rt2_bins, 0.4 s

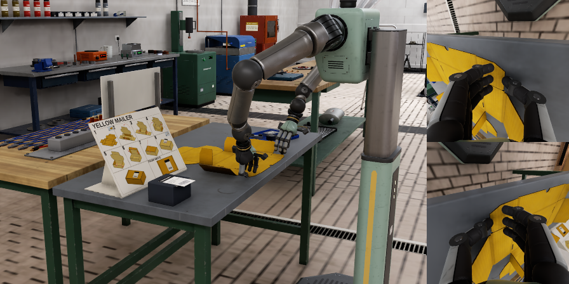R 384 -204 26, 11 53 -84, -7 85 53, 16, tips 0 -18 145, 23 16 147, 0 16 146, -23 16 146. L 380 180 25, 13 -52 -84, 6 85 -52, 15, tips 0 16 144, 23 -16 146, 0 -16 147, -23 -16 147. Base. Camera -502 2035 661, 48 -85 -24, -87 -49 0

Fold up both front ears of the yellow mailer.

0 128 133 128 128 128 128 221 128 128 128 128 128 128 128 128 128 128 128 128 128 123 128 128 128 128 222 128 128 128 128 128 128 128 128 128 128 128 128 128 128 128
